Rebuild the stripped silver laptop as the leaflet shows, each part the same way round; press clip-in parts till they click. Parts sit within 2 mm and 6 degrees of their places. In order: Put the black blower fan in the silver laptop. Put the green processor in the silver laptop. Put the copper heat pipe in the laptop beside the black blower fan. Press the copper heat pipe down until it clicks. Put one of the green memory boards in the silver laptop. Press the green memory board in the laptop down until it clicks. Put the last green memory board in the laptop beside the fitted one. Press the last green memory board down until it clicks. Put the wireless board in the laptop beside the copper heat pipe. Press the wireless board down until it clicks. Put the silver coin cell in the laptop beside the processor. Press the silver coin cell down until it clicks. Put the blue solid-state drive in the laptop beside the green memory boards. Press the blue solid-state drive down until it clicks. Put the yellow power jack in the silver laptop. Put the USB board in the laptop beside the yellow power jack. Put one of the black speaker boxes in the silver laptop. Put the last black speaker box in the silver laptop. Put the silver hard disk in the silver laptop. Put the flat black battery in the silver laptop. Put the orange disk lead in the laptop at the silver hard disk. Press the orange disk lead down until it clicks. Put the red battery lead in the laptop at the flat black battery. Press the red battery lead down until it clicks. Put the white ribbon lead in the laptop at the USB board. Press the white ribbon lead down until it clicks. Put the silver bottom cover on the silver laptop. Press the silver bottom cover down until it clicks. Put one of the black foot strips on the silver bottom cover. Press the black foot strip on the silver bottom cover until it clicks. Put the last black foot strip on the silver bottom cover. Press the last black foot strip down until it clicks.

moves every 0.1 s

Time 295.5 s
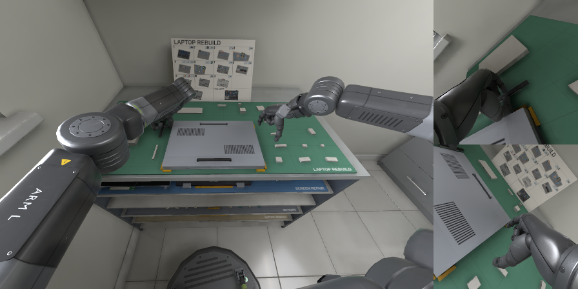C548 R554593354500600501456499590058t515497624i515596625m506543574r490540566l479539560e625536281 L445609373492600500600508501001t517465606i519442608m506457574r490459566l479460559e445553299 E489541

Lt500498500
Lt500498500i501506499
Lt500500499i500502498
Lt501497497i501504496m500500497r500500497l500500498
hold
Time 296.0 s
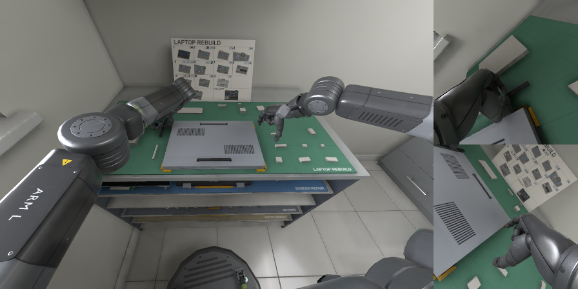C548 R554593354500600501456499590058t515497624i515596625m506543574r490540566l479539560e625536281 L445609373492600500600508501000t518466606i519445608m507457572r490459564l479460558e445553299 E489541

Lt501494497i501505498m500500497r500500497l501500497
Lm500500497r500500497
Lm500500497l501500498
Lm500500497r500500497l500500498
L499498498
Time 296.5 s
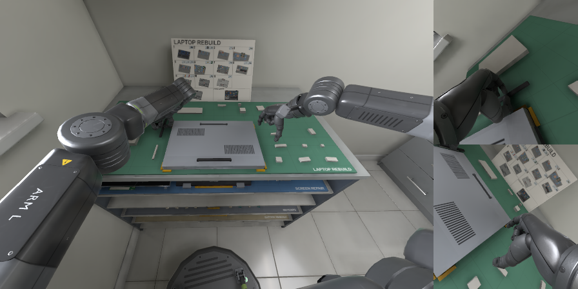C548 R554593354500600501456499590058t515497624i515596625m506543574r490540566l479539560e625536281 L445609373492600500600508501000t518466606i519445608m507457568r490460560l479460555e445553299 E489541

L499492498m500500497r500500497l500500498
L501484499500502500500
L511477500500510500500m500500497r500499497l500499498
L524475500500520500500
L538481500500530500500e484491498
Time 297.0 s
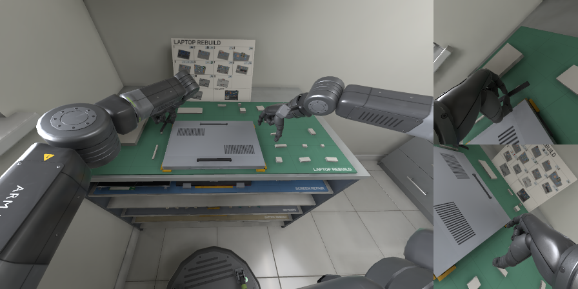C548 R554593354500600501456499590058t515497624i515596625m506543574r490540566l479539560e625536281 L450602373492600501599508488000t518466606i519445608m507457564r490459557l479459552e442548299 E489541

L546487501500537500500m500499499r499499499l500499499e486497499
L550493502500541499500e489498499
L550494503501541499500e492495499
L549495503501541499500m500499499r500498499e496495500
L549496502500541500500e499497500
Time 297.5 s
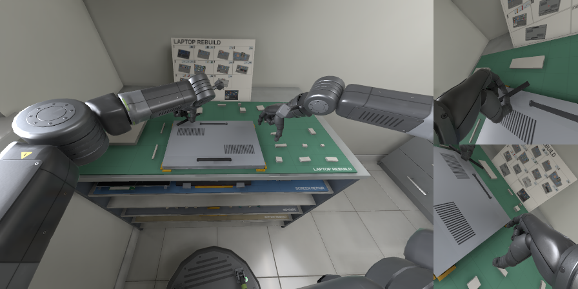C548 R554592354500600501456499590058t515497624i515596625m506543574r490540566l479539560e625536281 L474598374495600506570508429000t518466606i519445608m507456563r490458556l478458551e436546299 E489541

L549496502500541500500e500499500
L549497502500540499500e502501500
L545501503500537499500e505505501
L540505502500533499500e506508501
L526512501500522499500
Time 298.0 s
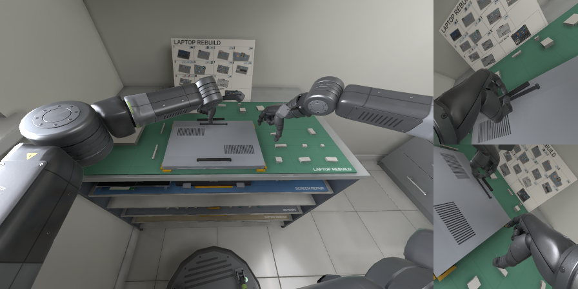C548 R554593354500600501456499590058t515497624i515596625m506543574r490540566l479539560e625536281 L499599376499600507507507401001t518466606i519445608m507455563r490457556l478458551e438547299 E489541

L512514500500511499500
L503511500
hold
hold
hold
L499500498501499499500
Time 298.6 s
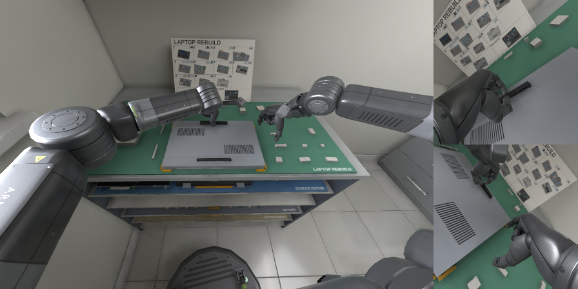C548 R554592354500600501456499590058t515497624i515596625m506543574r490540566l479539560e625536281 L501602376500600507502507400001t518466606i519445608m507455563r490457556l478458551e438550299 E489541

L499501498502499499500
L499502499
L499502499
L499502499
L499502498
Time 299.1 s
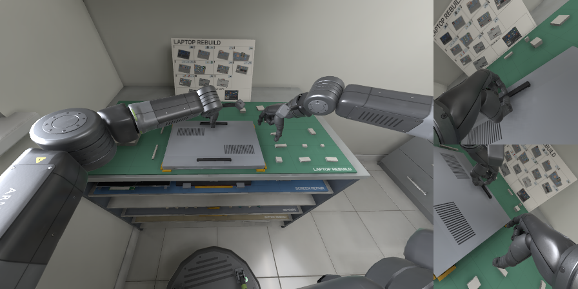C548 R554593354500600501456499590058t515497624i515596625m506543574r490540566l479539560e625536281 L501604376500600509502509400001t518466606i519445608m507455563r490457556l478458551e438551299 E489541

L499501499
hold
hold
L499497498499501500500
L499495497
L499496497499501501500
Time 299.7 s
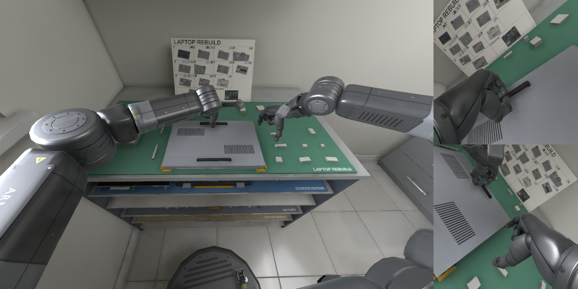C548 R554593354500600501456499590058t515497624i515596625m506543574r490540566l479539560e625536281 L501604376501600508502508400000t518465606i519445609m507455563r490457556l478458551e438551299 E489541

L499498498500501501500
L499500499
L499501499
L499501499
hold
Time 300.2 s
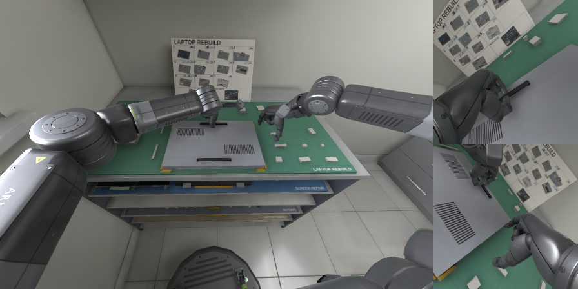C548 R554592354500600501456499590058t515497624i515596625m506543574r490540566l479539560e625536281 L501604376500600508501508400000t518465606i519445609m507455563r490457556l478458551e438551299 E489541

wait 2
Lt500497499i500503499
L499500499t500501500i500501500
L499499499i500499500
L499497499t500502500i500498500
L499494498t500503500i500497500
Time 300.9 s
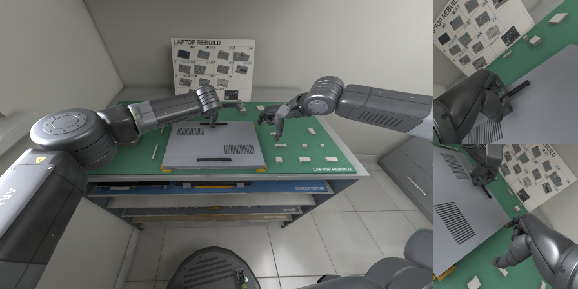C548 R554593354500600501456499590058t515497624i515596625m506543574r490540566l479539560e625536281 L501604376500600508501508400002t518466606i519444609m507455563r490457556l478458551e438551299 E489541

L499492500t500505500i499493499m500501503r500501502l500501501
L500494506503501500500t500502500m500501507r500504504l500501504
L500497512505501500500m500502507r500501505l500501503
L500501509t500499500i500499500m500501507r500501503l501501505e505509500
L499504503t500499500m500500505r500499504e503512500
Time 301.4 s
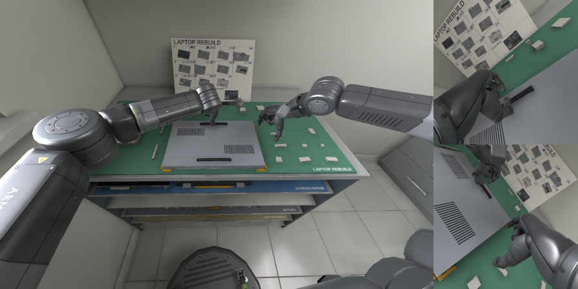C548 R554593354500600501456499590058t515497624i515596625m506543574r490540566l479539560e625536281 L501603380500599512500512401007t518469606i518437608m507457570r490459560l478460555e439551299 E489541

L499509499l500500503
L499512499r500499503l500500502
L499515499r500500502
L499517500m500500501
L498517501r500501501l501500501
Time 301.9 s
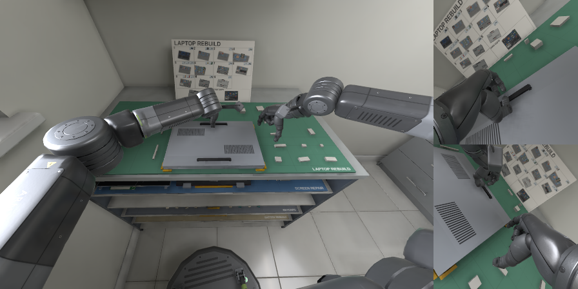C548 R554593355500600501456499590058t515497624i515596625m506543574r490540566l479539560e624536283 L501605381500599513499513401004t517466602i518437608m507457574r490459564l478460559e439555300 E489541

Lt501503505r500501501
R499500502499500500500 L497508502t502505506l501501501
L497500502t502506507r500501501
L498492502500499500500t502506508
L498486500t501506507
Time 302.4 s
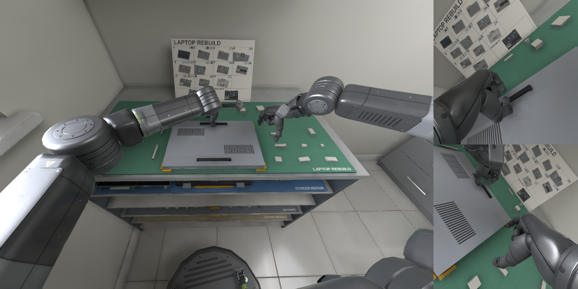C548 R554593354500600500456500590058t515497624i515596625m506543574r490540566l479539560e624536281 L501604380500599512500512401007t518468606i518437608m507457574r490460566l479461560e439554299 E489541

L499481498t501504505
L499478498t500500501
L500482498t499497497
R500499499 L500487498e502491500
L499493499
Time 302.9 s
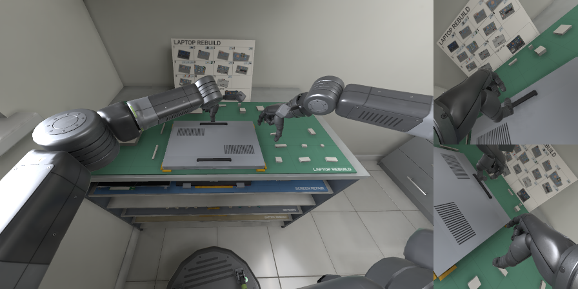C548 R554592354500600500456500590058t515497624i515596625m506543574r490540566l479539560e625535281 L501597380500599512500512401008t518470608i518437608m507457574r490460566l479461560e439550299 E489541

Lt500499499
hold
hold
R503492498500501500500t500498500i500502500 L496492498t500503500i500497500
R509486497500502500500t500493500i500507499 L490485497499499500500t499509500i499491500
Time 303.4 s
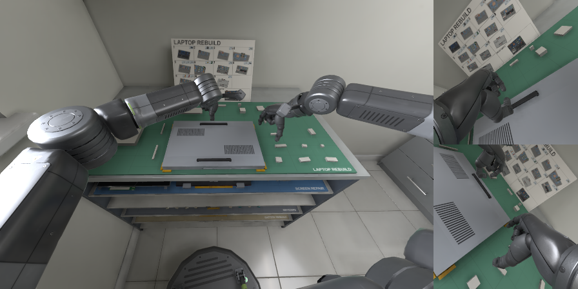C548 R555591354499600500457500590060t515496624i515598625m506543574r490540566l479539560e625536281 L500595380500599512500512401009t517470607i518436608m507457574r490460566l479461560e438549299 E489541

R522481496500505500500t500491499i500509498 L476478495498496500500t499514502i498486500
R535480494500508500500t500493499 L463476493496494500500t498514505i497484505
R547479493500511500500 L451475492495493499500t497516512i498483514e468485493
R552480493500511499500 L447476492495493499500t498516515i499484516
R552482493500511499500 L447477492495492499500t501519512i500484511
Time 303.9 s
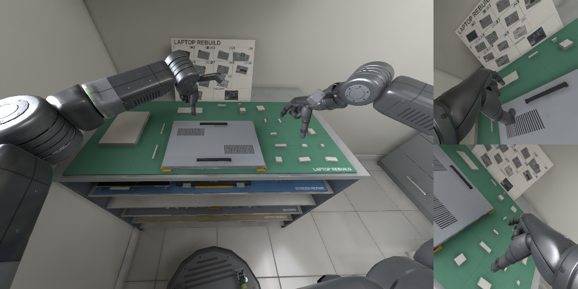C548 R575582351499600500471500596072t515488623i515606623m506543574r490540566l479539560e632541269 L480583377500600505511505401047t514495622i515408624m507457574r490460566l479461560e425543296 E489541

R546484494500510499500 L452479492495493499500t503519505i501489504
R536488495500508500500 L463484494496495500500t501514500i501489499
R524491496500505500500 L475489495497496500500t499508498
R513495497 L486494497
R504497499500501499500
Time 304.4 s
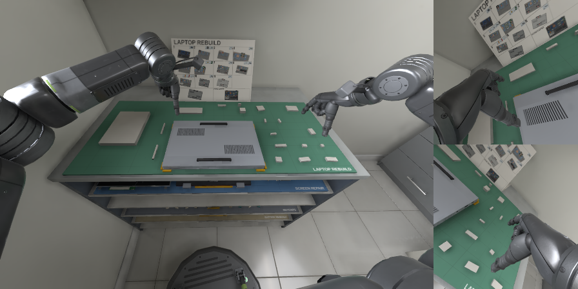C548 R589578349499600500481500598072t515488623i515606623m506543574r490540566l479539560e635548261 L466577375500600500518500402070t515512623i516397625m507457574r490460566l479461560e416540293 E489541

L499499499
hold
hold
hold
hold
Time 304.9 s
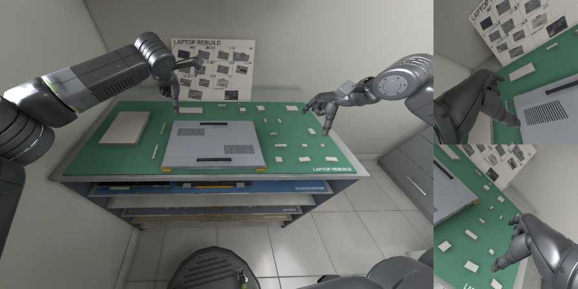C548 R589578350500600500481500598072t515488623i515606623m506543574r490540566l479539560e635547261 L466577375500600500518500402071t515512623i516397625m507457574r490460566l479461560e416540293 E489541

hold
hold
hold
hold
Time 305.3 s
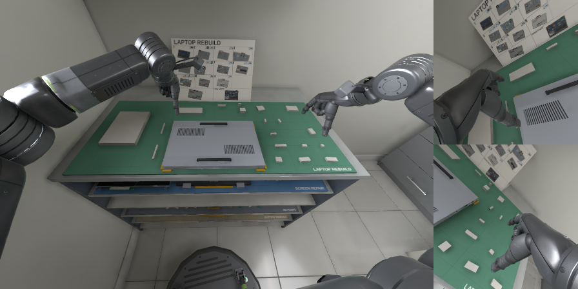C548 R589578350500600500481500598072t515488623i515606623m506543574r490540566l479539560e635547261 L466577375500600500518500402071t515512623i516397625m507457574r490460566l479461560e416540293 E489541

hold
hold
hold
hold
hold
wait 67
done
